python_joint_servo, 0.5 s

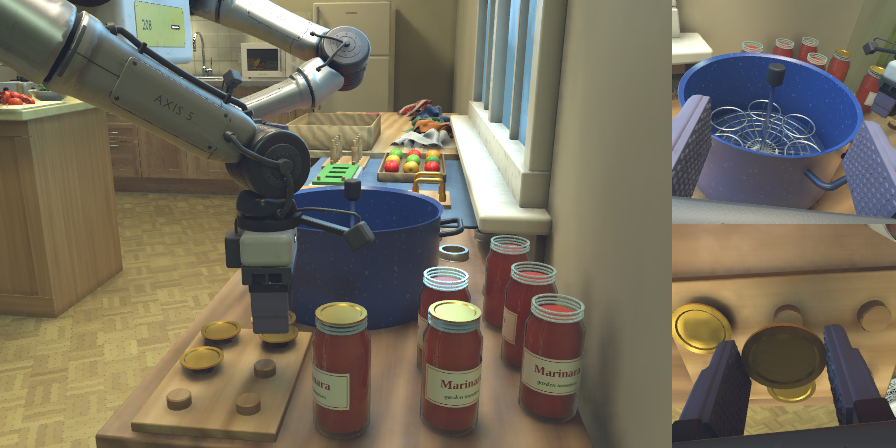R joints 62 75 -99 107 70 -58 30, 381 -446 91, 1 0 -100, 13 -99 0, 50. L joints 70 -1 -141 131 -42 -115 -69, 273 -55 229, 82 -57 0, -57 -82 0, 86. Torso joints 407. Base. Camera 535 -1065 378, -13 95 -28, 99 13 0
right.servo_j([1.085, 1.317, -1.728, 1.870, 1.225, -1.013, 0.529])
right.gripper.move(0.050)
left.servo_j([1.226, -0.020, -2.456, 2.293, -0.727, -2.006, -1.206])
left.gripper.move(0.086)
torso.move(0.407)
base.move(0.000, 0.000, 0.000)

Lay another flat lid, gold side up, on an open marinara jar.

right.servo_j([1.250, 1.171, -1.653, 1.735, 1.375, -1.217, 0.471])
right.gripper.move(0.045)
